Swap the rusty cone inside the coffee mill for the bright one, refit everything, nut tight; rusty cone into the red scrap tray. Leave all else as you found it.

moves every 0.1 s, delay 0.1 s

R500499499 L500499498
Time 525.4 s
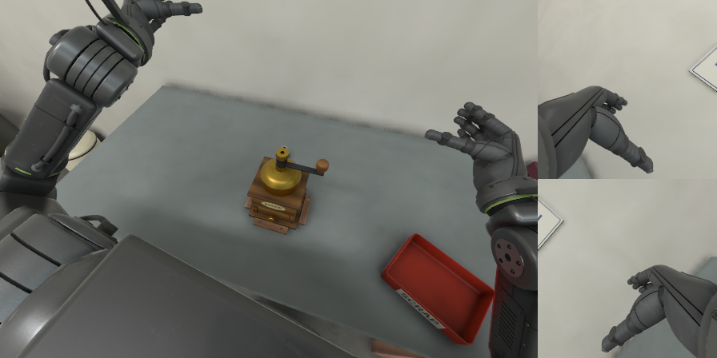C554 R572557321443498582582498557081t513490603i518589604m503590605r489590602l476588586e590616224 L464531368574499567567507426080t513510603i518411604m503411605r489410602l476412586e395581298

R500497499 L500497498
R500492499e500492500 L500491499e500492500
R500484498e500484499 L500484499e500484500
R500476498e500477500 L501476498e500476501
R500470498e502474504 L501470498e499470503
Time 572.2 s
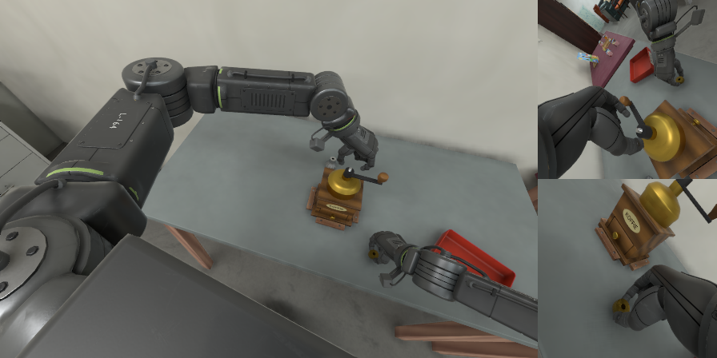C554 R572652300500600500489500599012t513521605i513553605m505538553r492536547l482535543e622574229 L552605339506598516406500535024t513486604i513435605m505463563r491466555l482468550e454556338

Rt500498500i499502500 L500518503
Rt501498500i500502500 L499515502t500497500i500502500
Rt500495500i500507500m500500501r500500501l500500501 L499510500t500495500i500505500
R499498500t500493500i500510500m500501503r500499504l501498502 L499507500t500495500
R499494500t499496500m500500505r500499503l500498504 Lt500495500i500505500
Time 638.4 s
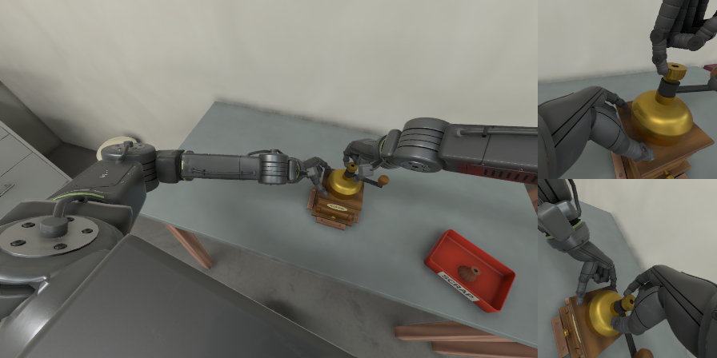C554 R552607337500600500475500597024t513514604i514565605m506537563r492534555l482533550e607533266 L542629344564574479468501405049t519502605i516418606m506463560r492466554l482467549e431589324

Ri499499500
Ri500498500
Ri500497500
hold
hold
R501499495
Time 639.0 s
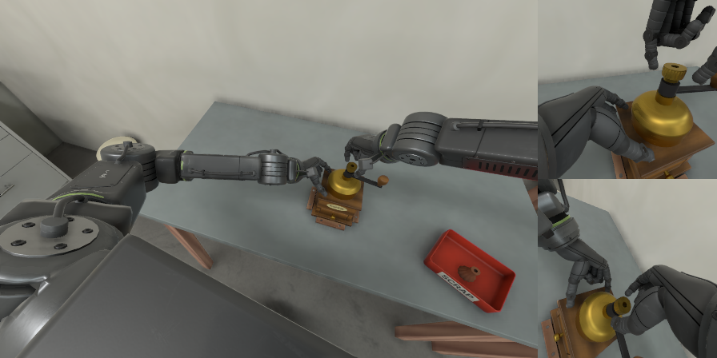C554 R553607340500600500475500597024t513514604i512565605m506537563r492534555l482533550e605533267 L541629344564574479468501405049t518503605i516419606m506463560r492466554l482467549e431589324

R504499491
R509499491
R514500492
R514500490
R511500486
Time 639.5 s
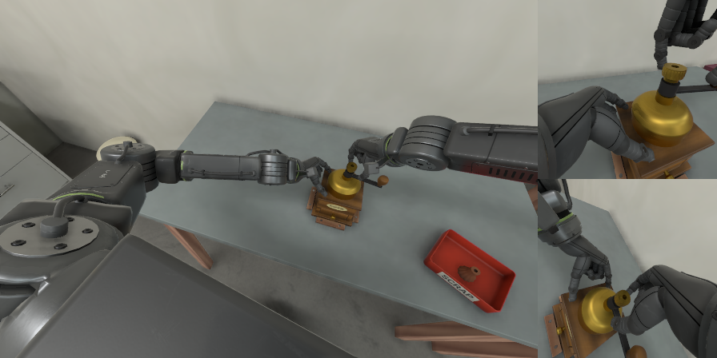C554 R556607338500600500475500597025t513514604i512567606m506537563r492534555l482533550e608533264 L541629344564574479468501405049t518503605i516419606m506463560r492466554l482467549e431589324

R504500483i501496500
R497500482e505497492
R490500485i502495499
R484500491
R482500500i502498500
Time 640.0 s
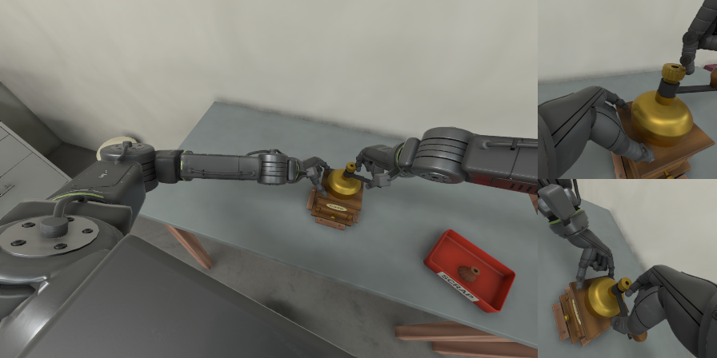C554 R557607331500600500476500597024t513514604i512564605m506537563r492534555l482533550e611532259 L541629344564574479468501405049t518503605i516419606m506463560r492466554l482467549e430589324

R483501508i501501500
R489501514i500502501
R495500517i499505501
R504500517i499506501
R511500515i498507501
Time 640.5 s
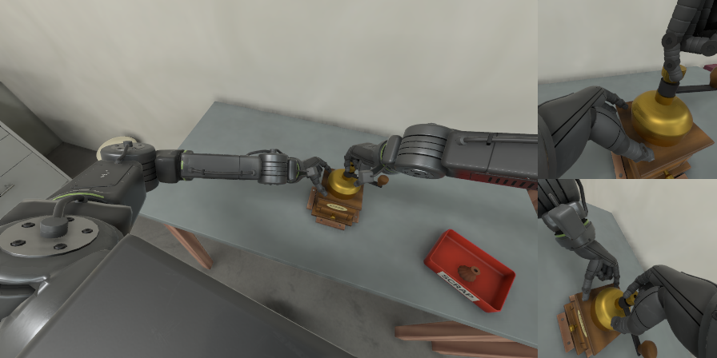C554 R551607334500600500475500597021t513514604i514559605m506537563r492534555l482533550e608533265 L541629344564574479468501405049t518502605i516418606m506463560r492466554l482467549e431589324

R517500508i498508500
R519500500i498503500e506497492
R516500492i499500500
R511500486i499498500
R504500483
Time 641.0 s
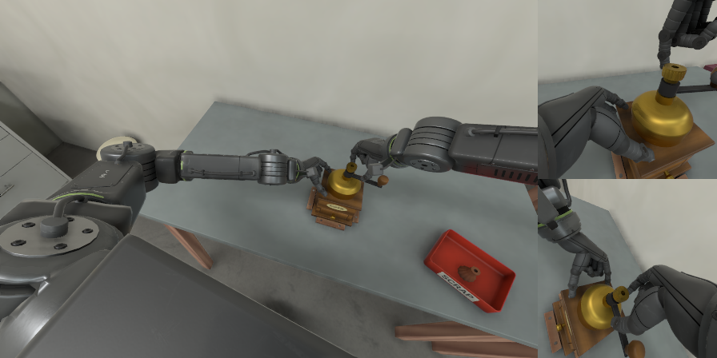C554 R557607337500600500475500597026t513514604i512569606m506537563r492534555l482533550e609533263 L541629344564574479468501405049t518503605i516419606m506463560r492466554l482467549e431589324

R497500483i500496500
R490500486i501494500
R484500491i502494500
R481500499i502496499
R482501507
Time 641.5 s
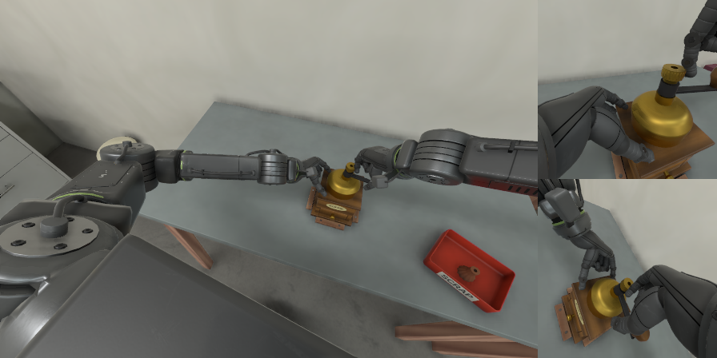C554 R556607331500600500476500597023t513514604i512563605m506537563r492534555l482533550e611533260 L541629344564574479468501405050t518503605i515418606m506463560r492466554l482467549e430589324

R488501514i501502500 L499505500
R494501517i500505501
R503500517i500507501e493498508
R511500515i499509501e497498503
R517500509i498510501e502498497
